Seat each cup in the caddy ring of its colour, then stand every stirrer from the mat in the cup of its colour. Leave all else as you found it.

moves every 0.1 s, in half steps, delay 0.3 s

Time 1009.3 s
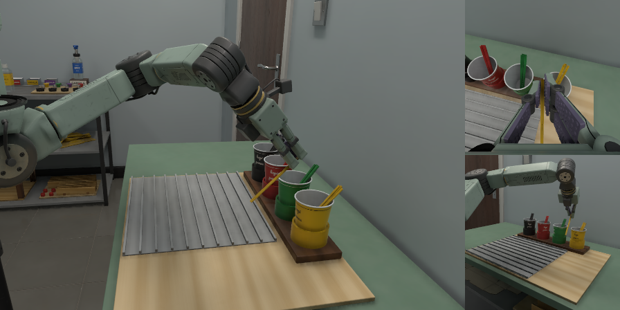C520 R536560420565571528542497409006e445533476

R539524487515512464500
R509572487510512469500
R488598487507510475500
R480594490506508479500
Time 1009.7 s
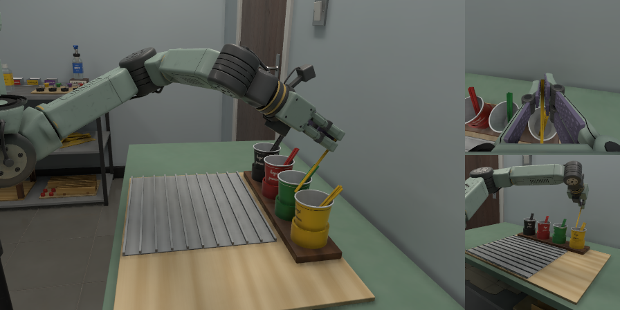C520 R552551418582549529534499406006e448530472

R482574490505506487500
R487554495504504493500
R494528499e502510502
R498510500500500500506
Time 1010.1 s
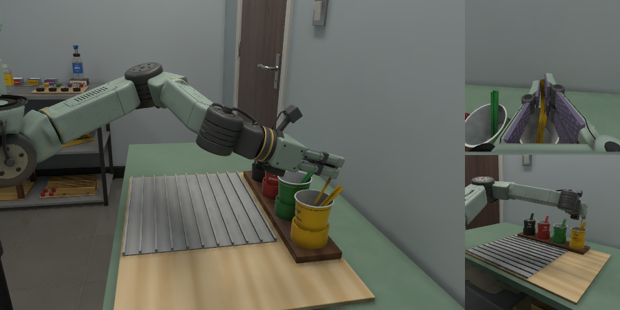C520 R551567415591531526527499404006e449540476

hold
hold
hold
hold
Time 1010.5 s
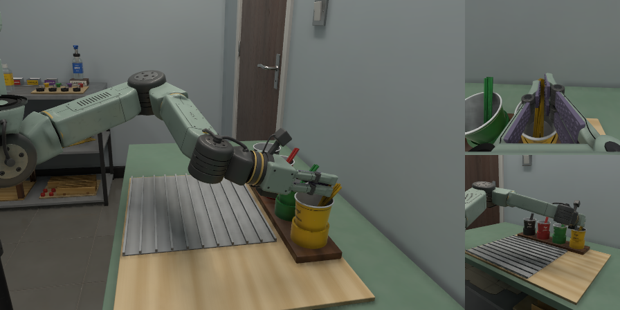C520 R550574414593527525526500403007e449544477

hold
R482500496499500504500
R461498490498500508500
R434494483495500515500
R419488478494500519500e480470506
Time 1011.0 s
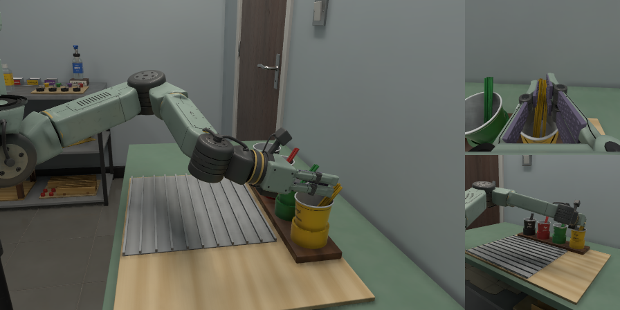C520 R549574414593528525526500403013e449544477

R409474476495500524500
R407462475495500524540
R415456477493500523540
R421456478494498521540
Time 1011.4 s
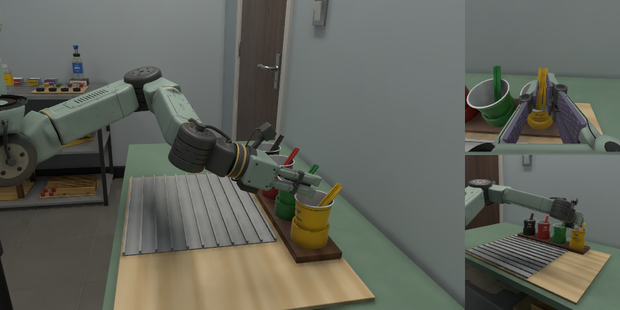C520 R538573411590537524526499403013e446541479

R438464482496498518540
R456474487497500514540
R479486494498500508540
R492494498500500502540
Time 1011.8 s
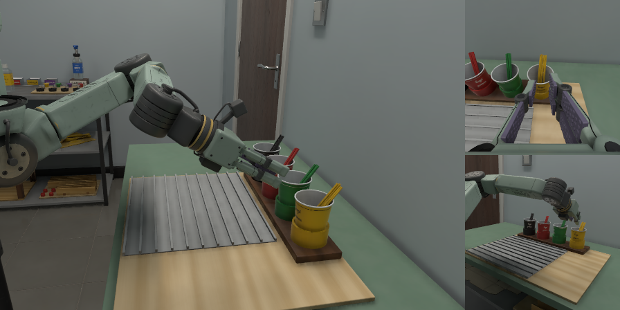C520 R520565407583551522526499403027e442534480

R500500498500500500540
R502500500500500500540
R500500500500500500540
R500500500500500500540
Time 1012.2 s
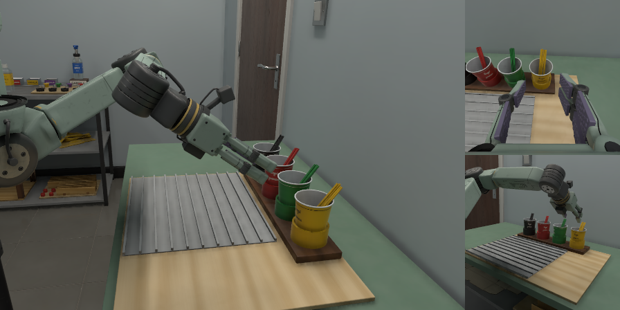C520 R513561405580556521526500403062e441531479

hold
hold
hold
hold
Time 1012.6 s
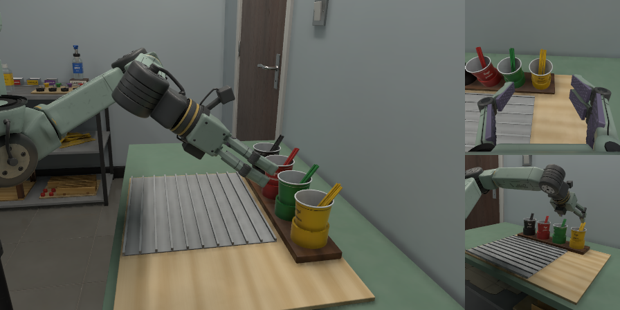C520 R514561405580556521526500403098e441531479

hold
hold
hold
hold
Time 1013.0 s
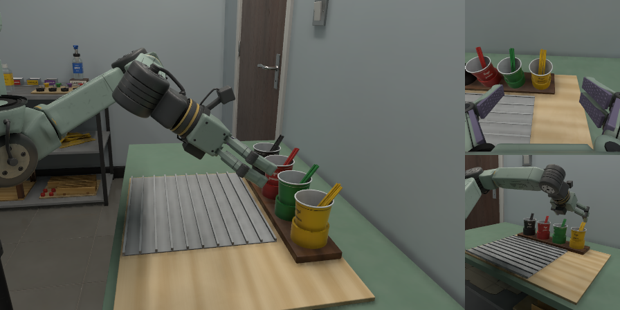C520 R514561405580556521526500403120e441531479

hold
hold
hold
hold
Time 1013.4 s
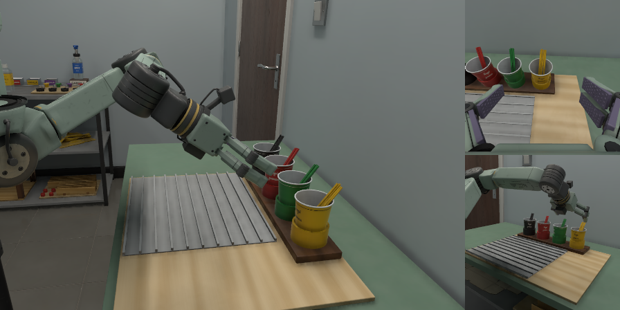C520 R514561405580556521526500403120e441531479

hold
hold
